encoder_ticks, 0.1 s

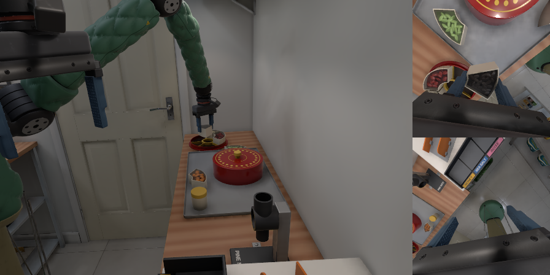R joints 113 22 -85 104 -66 97 -96, 637 80 1307, 0 0 -100, 0 -100 0, 110. L joints 136 33 107 103 51 46 -136, 266 927 993, 1 -1 -100, -38 -92 0, 58. Torso joints 688. Base. Camera 983 -77 1411, -54 76 -35, 82 56 -5
3335,2301,1076,3233,1295,3153,959,110,3596,2429,3264,3220,2632,2569,495,58,688,0,0,2048

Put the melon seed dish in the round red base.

3335,2301,1076,3232,1295,3153,958,110,3612,2478,3231,3186,2618,2571,459,50,688,0,0,2048
